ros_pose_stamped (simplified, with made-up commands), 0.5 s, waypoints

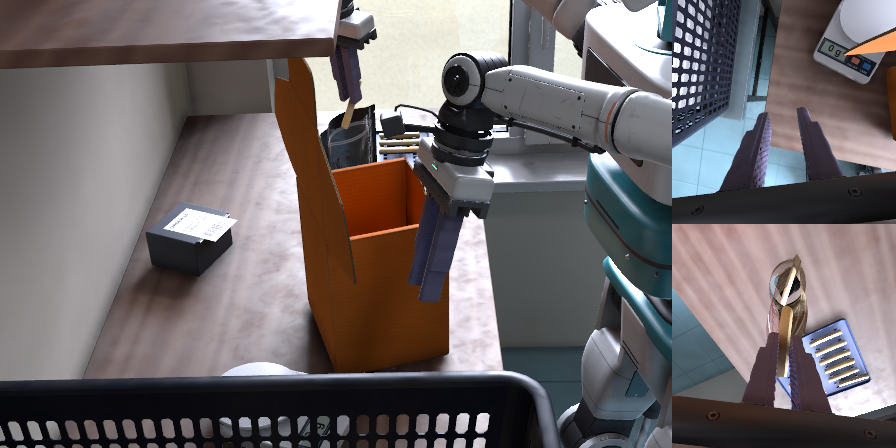R 437 -463 275, -11 -10 -99, 66 -75 0, 13. L 466 212 332, 27 11 -96, 8 -99 -9, 30. Base. Camera 693 1160 1045, -11 -84 -54, -98 17 -6
right_pose: {position: {x: 0.4371, y: -0.4626, z: 0.2750}, orientation: {x: 0.933, y: 0.352, z: -0.071, w: 0.027}}
right_gripper: {position: 0.0128}
left_pose: {position: {x: 0.4660, y: 0.2119, z: 0.3319}, orientation: {x: -0.988, y: -0.033, z: -0.139, w: 0.050}}
left_gripper: {position: 0.0302}
base: {forward: 0.0000, left: 0.0000, turn_left: 0.000}

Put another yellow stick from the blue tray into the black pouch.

right_pose: {position: {x: 0.4376, y: -0.4623, z: 0.1799}, orientation: {x: 0.935, y: 0.347, z: -0.068, w: 0.026}}
right_gripper: {position: 0.0118}
left_pose: {position: {x: 0.4662, y: 0.2119, z: 0.3318}, orientation: {x: -0.988, y: -0.033, z: -0.139, w: 0.050}}
